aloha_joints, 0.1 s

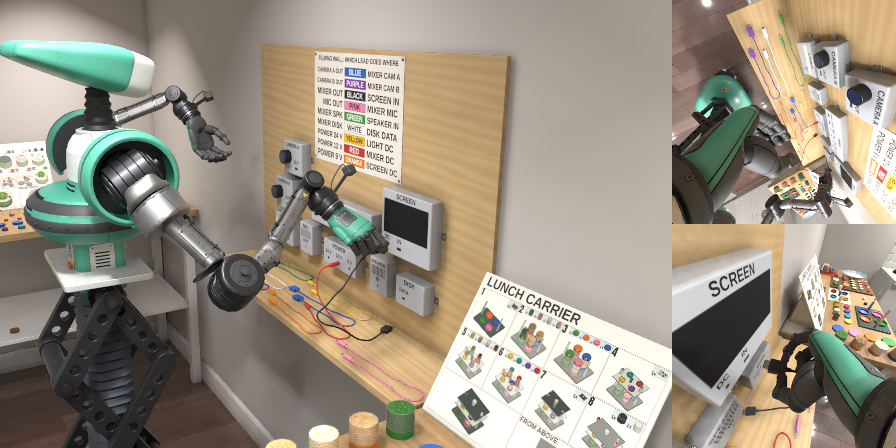R joints 32 35 -25 109 -4 -108 112, 536 -330 232, 52 -2 -85, 4 -100 4, 7, tips 18 31 107, 22 62 109, 6 45 61, -10 44 55, -22 42 50. L joints -22 83 43 120 117 -75 134, 406 253 408, 35 -91 -21, -10 -25 96, 20, tips 15 -29 124, 21 -64 125, 4 -65 125, -12 -65 122, -28 -67 109. Torso joints 391. Base. Camera -320 -1573 737, 49 82 -28, 86 -51 1
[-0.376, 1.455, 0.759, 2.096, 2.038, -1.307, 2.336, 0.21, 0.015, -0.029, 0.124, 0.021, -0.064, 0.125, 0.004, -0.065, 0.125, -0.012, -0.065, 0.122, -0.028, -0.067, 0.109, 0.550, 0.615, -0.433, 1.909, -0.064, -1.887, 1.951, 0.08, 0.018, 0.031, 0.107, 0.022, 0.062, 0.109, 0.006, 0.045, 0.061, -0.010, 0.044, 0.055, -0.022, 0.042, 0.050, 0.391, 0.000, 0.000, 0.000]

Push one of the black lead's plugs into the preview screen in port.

[-0.375, 1.453, 0.760, 2.097, 2.038, -1.310, 2.336, 0.21, 0.015, -0.029, 0.124, 0.021, -0.064, 0.125, 0.004, -0.065, 0.125, -0.012, -0.065, 0.122, -0.028, -0.067, 0.109, 0.588, 0.583, -0.453, 1.820, -0.079, -1.835, 1.946, 0.00, 0.019, 0.049, 0.097, 0.021, 0.043, 0.097, 0.006, 0.045, 0.062, -0.010, 0.044, 0.056, -0.021, 0.042, 0.050, 0.391, 0.000, 0.000, 0.000]
